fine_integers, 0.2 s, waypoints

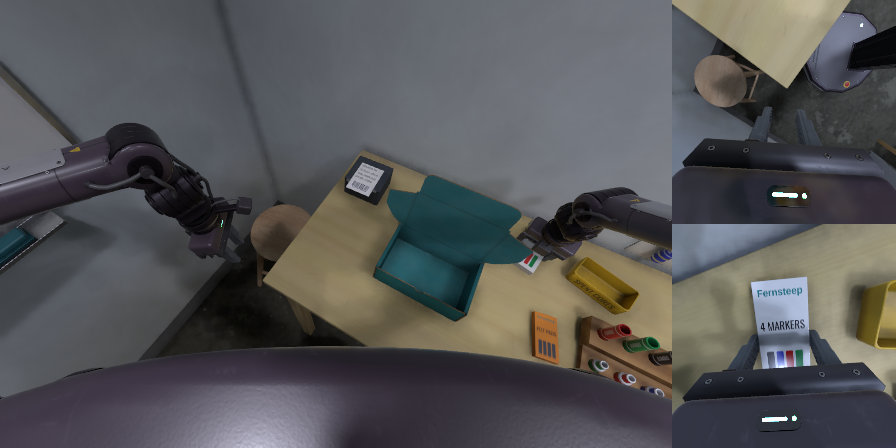R 480 -559 819, 19 -18 -97, -70 -72 0, 70. L 400 223 972, 0 -16 -99, -100 -1 0, 34. Base. Head 0 58. Camera 125 -1 1525, 53 0 -85, 0 -100 0
47976,-55934,81904,28035,-11361,3677,6995,40022,22306,97207,21445,-21327,1704,3441,0,0,0,12,10133

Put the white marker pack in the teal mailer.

47978,-55913,81976,28036,-11352,3677,6595,40024,22321,97204,21441,-21323,1707,3441,2,13,2,15,10132
